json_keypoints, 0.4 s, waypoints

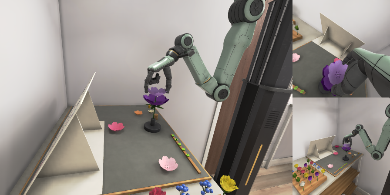R 453 171 222, -4 8 -100, 93 38 -1, 56, tips 20 5 148, 19 109 149, 8 52 83, -13 50 74. Base. Camera 437 836 391, 9 -95 -31, -99 -13 9
{"arm": {"points": [458.0, 161.8, 341.0, 417.6, 156.9, 221.9, 488.2, 185.7, 221.2], "thumb": [20.3, 5.3, 148.4], "index": [19.3, 109.0, 149.5], "middle": [8.0, 52.2, 82.7], "ring": [-13.2, 49.8, 73.6]}, "base": [0.0, 0.0, 0.000]}

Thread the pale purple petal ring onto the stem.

{"arm": {"points": [458.2, 161.9, 338.2, 424.6, 159.8, 219.0, 481.6, 183.1, 218.4], "thumb": [20.2, 12.1, 148.6], "index": [19.8, 102.0, 150.5], "middle": [7.9, 52.2, 82.6]}}
